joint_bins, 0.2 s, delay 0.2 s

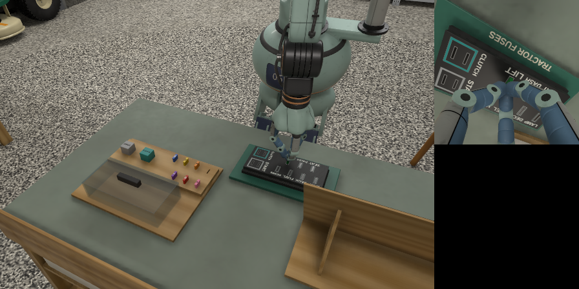R joints -13 36 117 -4 19 -72, 401 103 813, 1 1 -100, 1 100 1, 0, tips 0 -8 147, 6 3 147, -6 3 147. Torso joints 282. Base. Camera 1005 218 1354, -68 -35 -65, -43 90 -4

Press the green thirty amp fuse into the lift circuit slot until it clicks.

128 123 129 129 132 127 0 128 128 128 128 128 128 128 128 128 128 128 128 128
